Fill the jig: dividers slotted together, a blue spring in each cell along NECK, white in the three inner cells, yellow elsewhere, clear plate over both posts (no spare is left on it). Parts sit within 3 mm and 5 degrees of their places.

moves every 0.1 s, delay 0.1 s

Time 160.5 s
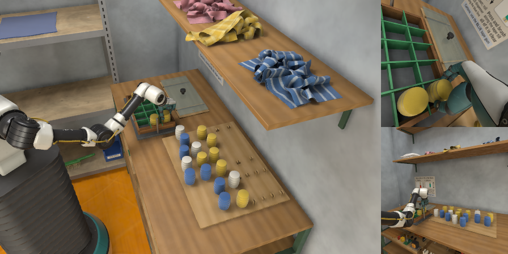C541 R468760576502600500541499591044t515516625i524576625m506574625r490543556l478541551e400737506

R498502500t500516497i500493499m499492498
hold
hold
Rt500508499i499497500m500496499
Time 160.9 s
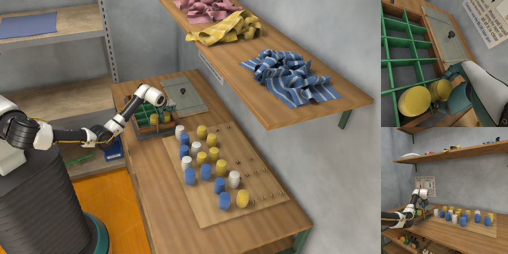C541 R468761576502600500541499591044t515516624i524576625m506574625r490543556l478541551e399738506

Rt501500500i499500500m501500500
Rt501498500i500502500m501502500
Rt500496500i500504500m500504500
Rt500490500i500510500m500512500r500499502l500499502
Rt500485500i500515500m500518500r500497503l500499504
Rt500489500m500513500r500498506l500499503
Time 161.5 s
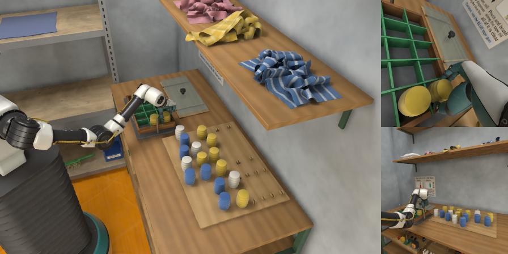C541 R468762576502600500541499591054t515511624i524581626m506580625r490543556l478541552e399738506

Rt500495500i500506500r500499504l501499505
Rr500500503
Rr500500502l501499504
R499493499r500500502l500500502
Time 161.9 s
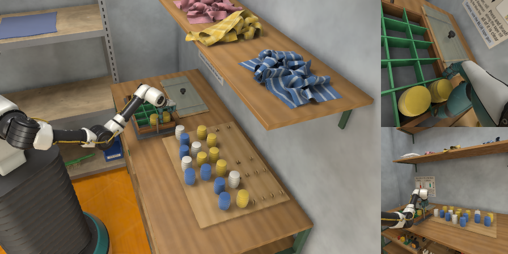C541 R468762576502600500541499591077t515501625i524592626m506593625r490540562l479540557e399738506

R499484499r500500502
R501474495r500500502l500500501
R503468487r500500502
R506470474500504500500r500500502
